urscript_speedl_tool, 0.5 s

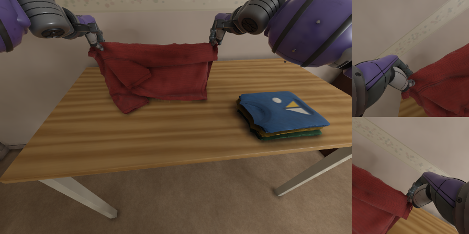R 142 168 565, -11 87 47, -10 -48 87, 0, tips 15 49 121, 21 57 126, 4 54 124, -13 50 122. L -269 167 520, -5 88 48, 10 48 -87, 0, tips 17 -44 122, 23 -60 126, 5 -58 126, -13 -52 122. Base. Head -6 45. Camera 377, 0 71 71, 100 0 0

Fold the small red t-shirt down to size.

speedl(in_tool([-0.002, 0.006, 0.045, -0.03, 0.01, 0.00]), a=5) # right
rq_move(255) # right
set_thumb([0.000, 0.000, 0.000]) # right
set_index([0.000, 0.000, 0.000]) # right
set_middle([0.000, 0.000, 0.000]) # right
set_ring([0.000, 0.000, 0.000]) # right
speedl(in_tool([0.001, -0.007, 0.046, 0.04, 0.00, 0.00]), a=5) # left
rq_move(254) # left
set_thumb([0.000, 0.000, 0.000]) # left
set_index([0.000, 0.000, 0.000]) # left
set_middle([0.000, 0.000, 0.000]) # left
set_ring([0.000, 0.000, 0.000]) # left
set_base([0.000, 0.000, 0.000])
set_head([0.00, 0.00])
